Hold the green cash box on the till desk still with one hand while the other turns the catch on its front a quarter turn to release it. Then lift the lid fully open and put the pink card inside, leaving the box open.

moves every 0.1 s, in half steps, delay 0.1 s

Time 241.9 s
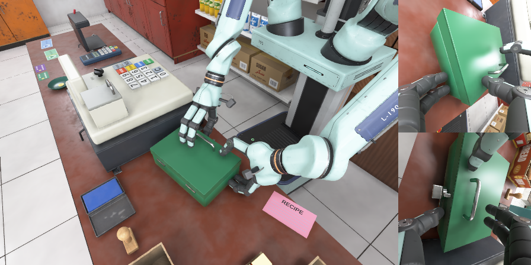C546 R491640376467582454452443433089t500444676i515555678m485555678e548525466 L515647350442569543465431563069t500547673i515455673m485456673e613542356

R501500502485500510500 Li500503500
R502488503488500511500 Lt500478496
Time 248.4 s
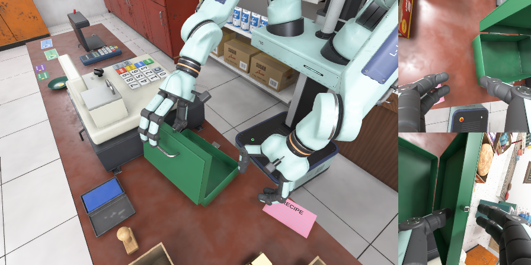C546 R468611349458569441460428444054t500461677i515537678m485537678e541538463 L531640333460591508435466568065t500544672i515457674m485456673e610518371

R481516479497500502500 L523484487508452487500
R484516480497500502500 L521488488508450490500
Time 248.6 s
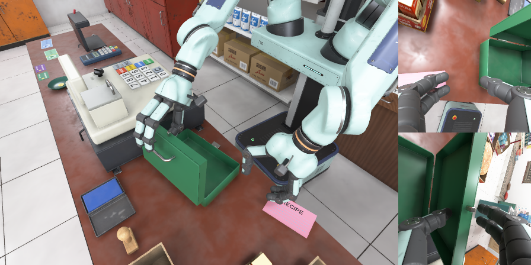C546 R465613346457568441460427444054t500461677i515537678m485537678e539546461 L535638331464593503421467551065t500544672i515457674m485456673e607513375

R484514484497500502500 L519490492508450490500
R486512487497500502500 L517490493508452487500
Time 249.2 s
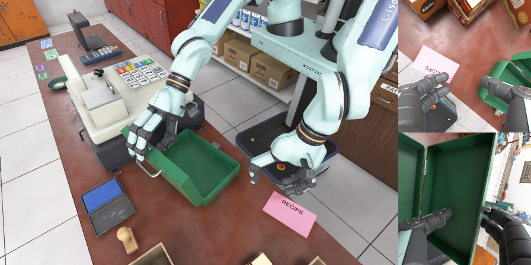C546 R461617342456567439461425446055t500461677i515539678m485537678e537557459 L541634327476597496403476499065t500545672i515457674m485456673e597510386

R495496496498500501500i500497499 L516494491508452487500
R497484495 L516494491506450488500
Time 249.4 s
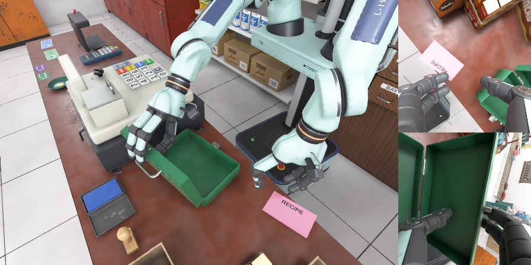C546 R461617342456566439461425446054t500461677i515539678m485537678e537558459 L542634327480598495403479486065t500545672i515457674m485456673e595510387

R497470495 L517496493506450488500
R498460497i500498500 L516496491509452489500
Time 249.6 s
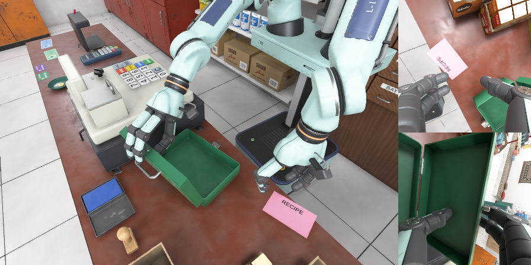C546 R460615341456566439461425447054t500461677i515537678m485537678e537560459 L545633326486599494408485463065t500545672i515457674m485456673e589511391

R502460503i500500501 L513502491508456490500
R512468511 L510504493506464491500
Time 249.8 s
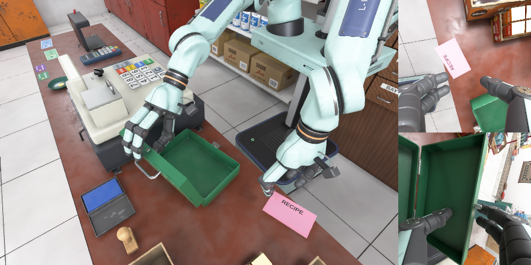C546 R460611341456566439461425447053t500461677i515536678m485537678e537557459 L546633325491599496416490447065t500545672i515457674m485456673e586513392

R518476519i500501500 L511504498504470492500
R519480521 L512508496505472494500
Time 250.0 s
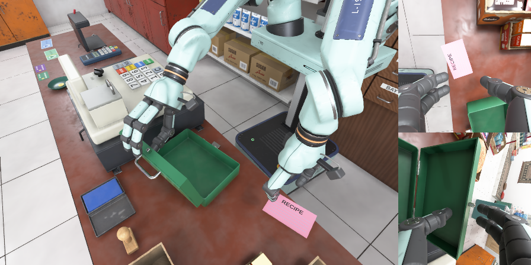C546 R461608342456566439462425447054t500461677i515537678m485537678e538549460 L547633324494600497423494437065t500545672i515457674m485456673e584515393

R512488514 L511526495505470494500
L508542494505474494500
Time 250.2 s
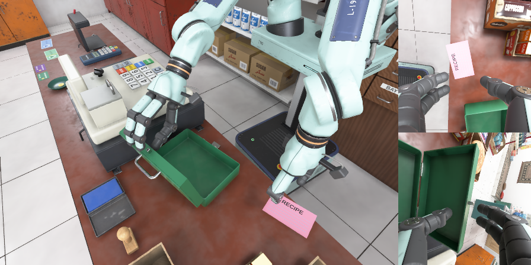C546 R463607344456566439462424447054t500461677i515537678m485537678e539545461 L548634324496600498428496431065t500545672i515457674m485456673e583516393

L505548497502484496500
L502542499
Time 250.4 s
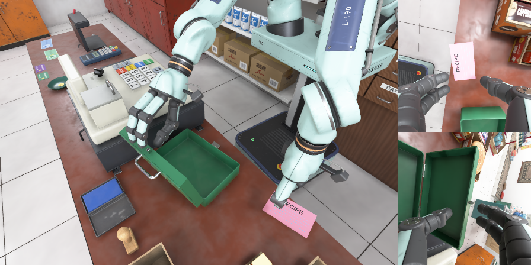C546 R463606345456566439462425447054t500461677i515537678m485537678e539543462 L549638323499600500435499424065t500545672i515457674m485456673e580520392

L501530502
L500518500
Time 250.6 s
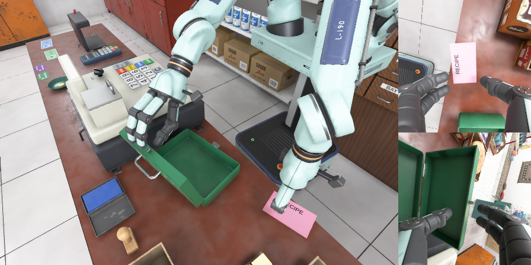C546 R463606344456566439462425447054t500461677i515537678m485537678e539544462 L550643323499600500437499422065t500545672i515457674m485456673e578523391

hold
L500502500
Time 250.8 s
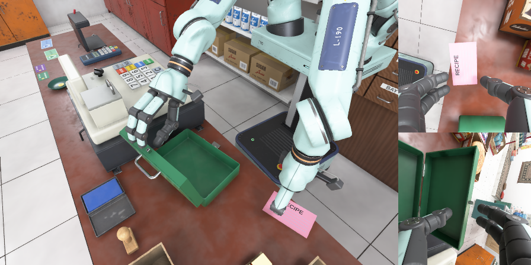C546 R463606344456566439462425447054t500461677i515537678m485537678e539544462 L550645323499600500437499422065t500545672i515457674m485456673e578524390

hold
hold
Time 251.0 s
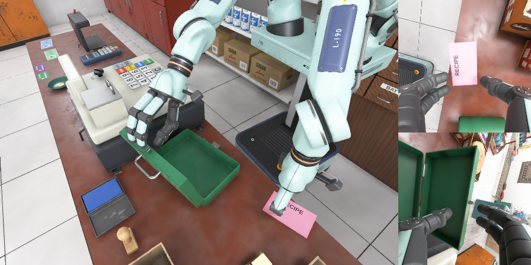C546 R463606344456566439462425447054t500461677i515537678m485537678e539544462 L550646323499600500437499422065t500545672i515457674m485456673e578524390

R502500503
R516496516 L500504500
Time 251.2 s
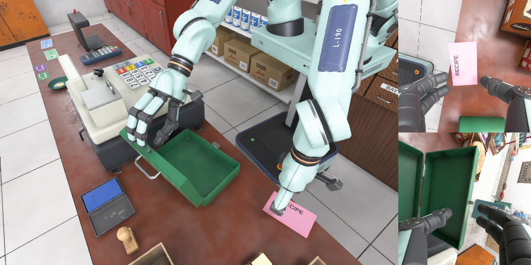C546 R463606344456566439462425447054t500461677i515537678m485537678e539543462 L550645323499600500437499422065t500545672i515457674m485456673e578524390

R530492530 L498508501
R538488542 L498514501
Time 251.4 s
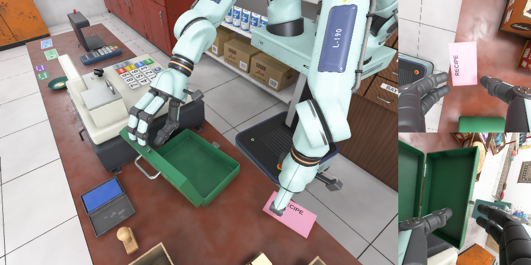C546 R464606346456566439462425447054t500461677i515537678m485537678e540541462 L550646323499600500437499422065t500545672i515457674m485456673e578525390

R539488556 L498520501e499512491
R538488566 L497528502e498514489
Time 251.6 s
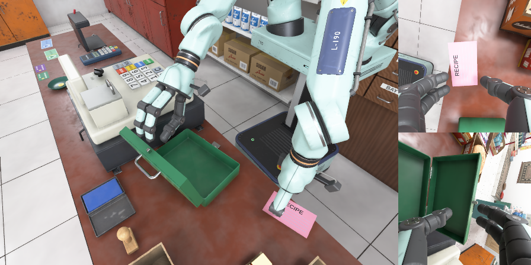C546 R469605351456565438462424447054t500461677i515537678m485537678e545527466 L549648323499600500437499422065t500545672i515457674m485456673e577526389

R538486573502502499500 L497528502e494516492
R537482586503504498500 L497524502e494516495
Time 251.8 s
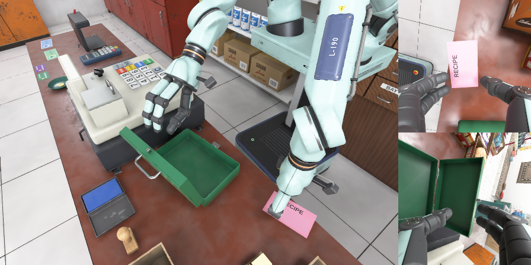C546 R474603358456565438462424447054t500461677i515537678m485537678e549518470 L549651323499600500437499422065t500545672i515457674m485456673e577528389

R532482599503506498500 L498522501e497514495
R528478612503506498500 L499518503500500500500e497510495
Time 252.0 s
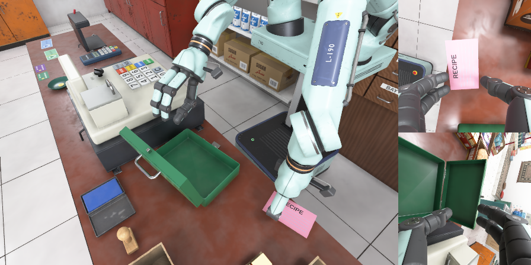C546 R477601368455566440461425447054t500461677i515537678m485537678e553510475 L549654323499600500437499422065t500545672i515457674m485456673e576530388

R525476617503506498500 L499516503
R522476621505508497500 L498514501
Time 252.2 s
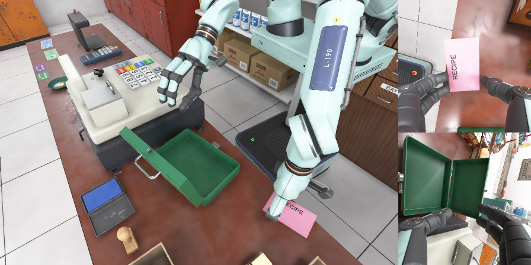C546 R481599380454566441459425448054t500461677i515537678m485537678e557501482 L549655324500600500437500422065t500545672i515457674m485456673e576530388

R520480613505508497500 L500512500
R513488571
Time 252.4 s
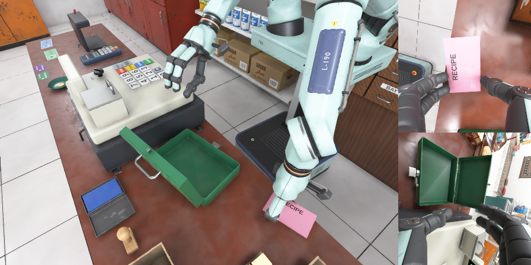C546 R482597389454567442458426448054t500461677i515537678m485537678e559498486 L549657324500600500437500422065t500545672i515457674m485456673e576531387

R504496527
hold
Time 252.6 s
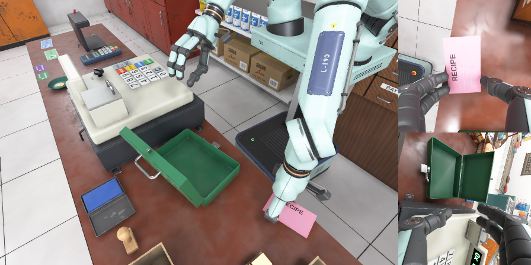C546 R484595398453568443456426449054t500461677i515537678m485537678e561493491 L549657324500600500437500422065t500545672i515457673m485456673e576532387

hold
hold
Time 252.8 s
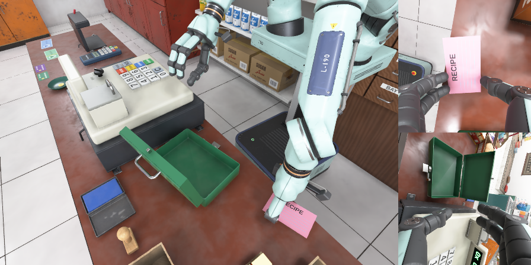C546 R484595398453568444456427448054t500461677i515537678m485537678e561493491 L549657324500600500437500422066t500545672i515456673m485456673e576531387

R507490549502504499500 L500506500t500497495i500504495m500504495
R514480597502506499500 L500512500t500495492i500505492m500505492
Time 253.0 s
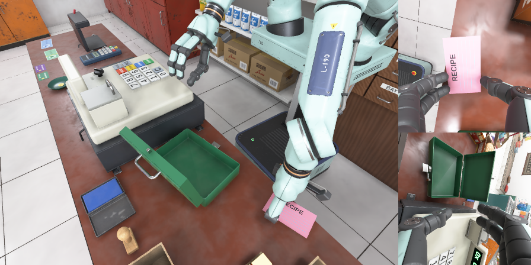C546 R484595398453568444456427448054t500461677i515537678m485537678e561493491 L549657324500600500437500422066t500545672i515456673m485456673e576531387

R519474623502506499500 L501512502i500506493m500505493
R520478620503506498500 L501508502t500497495i500503494m500503494
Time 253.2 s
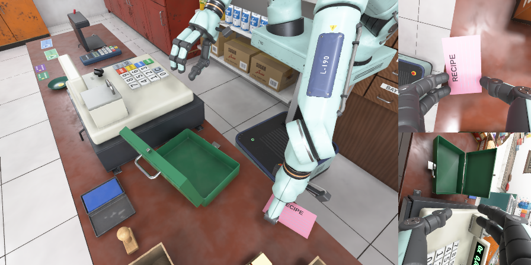C546 R486593408452569445455427449054t500461677i515537678m485537678e564488497 L549658324500600500437500422060t500542668i515460669m485460669e575532387

R518480607503506498500 L499506498
R515482589503506498500 Lt500499499i500499500m500499500
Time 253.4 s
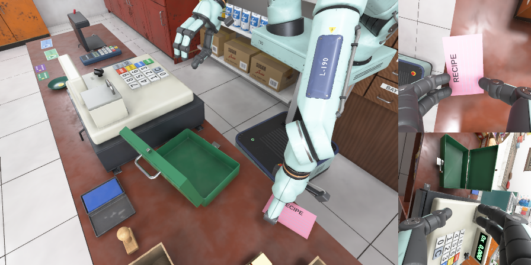C546 R488591423451569447453428449054t500461677i515537678m485537678e568482510 L549659324500600500437500422055t500540664i515462665m485463664e575533387

R509490555 Lt500500506i500502501m500501501
Lt500500506i500503499m500503499
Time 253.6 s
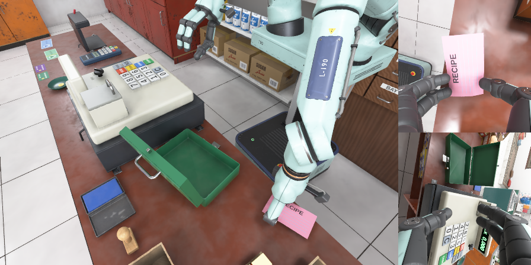C546 R490589430451570448452428450054t500461677i515537678m485537678e570480513 L549659324500600500437499422056t500540663i515462664m485462664e575533387

R498502501502502499500 Lt500499502
hold
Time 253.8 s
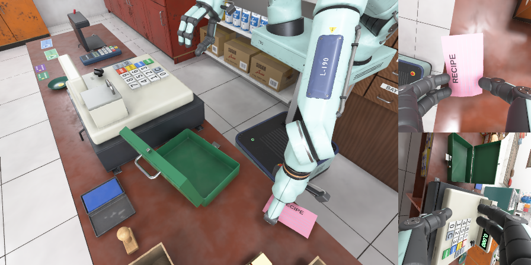C546 R490589433451570448451429450054t500461677i515537678m485537678e570480515 L548659324499600499437499422054t500539667i515463664m485463664e575532387

hold
R500498500 Lt500499500i500502498m500502498
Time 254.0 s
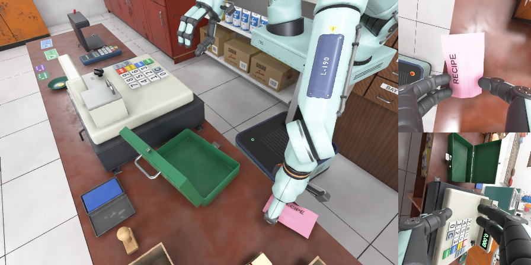C546 R490589433451570449451429450054t500461677i515537678m485537678e570480515 L548659323499600499437499422053t500539666i515464663m485464663e575532387

R501498502 L501504502
R502496511 L501496502
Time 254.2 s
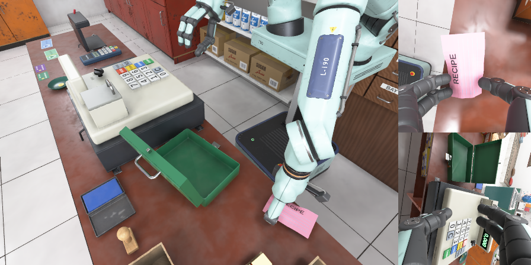C546 R490589433451570449451429450054t500461677i515537678m485537678e571479515 L548659323499600499437499422052t500539665i515465663m485465662e575532387

R503496522 L501486502t500498499i500502498m500502498
R503496518 L501476502t500498498
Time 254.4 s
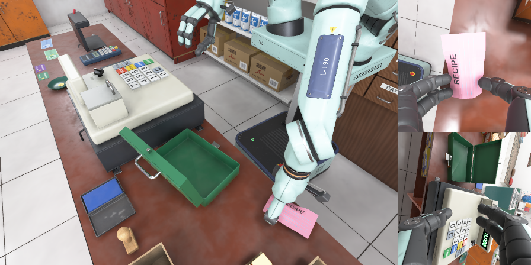C546 R490588434451571449451429450054t500461677i515537678m485537678e571479517 L549659324499600499437499422052t500539666i515465662m485465662e576532387

L500470500t500499498
L500468500
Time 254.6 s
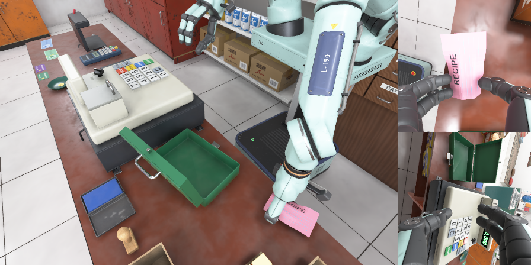C546 R491588436451570449451429450054t500461677i515537678m485537678e571479517 L549656324499600499437499422050t500539665i515466661m485466660e576530388

L500464500t500499498
L500454500
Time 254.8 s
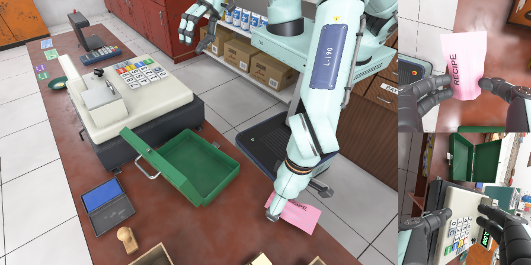C546 R491588436451571449451429450054t500461677i515537678m485537678e571479517 L549652324499600500437499422051t500539664i515466661m485466660e577528389

L498446501500502500500
L492430506500508500500
